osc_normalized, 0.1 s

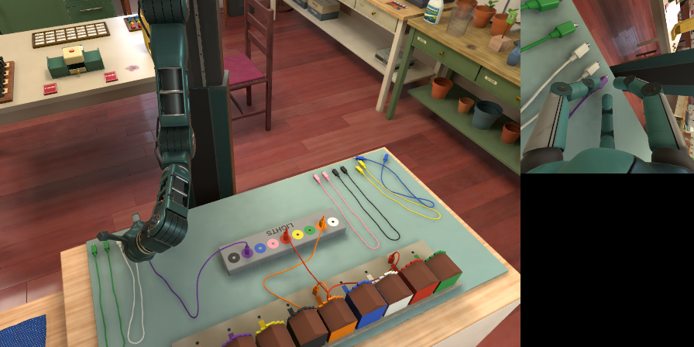R 416 -79 894, -70 -35 -62, -67 63 39, 24, tips 0 -20 153, 17 10 152, -18 10 153. Base. Camera 1017 253 1708, -72 -1 -70, -2 100 0

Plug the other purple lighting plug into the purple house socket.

[-0.013, -0.004, -0.026, -0.011, 0.024, -0.004, 0.68, 0.000, 0.000, 0.000, 0.000, 0.000, 0.000, 0.000, 0.000, 0.000, 0.000, 0.000, 0.000]
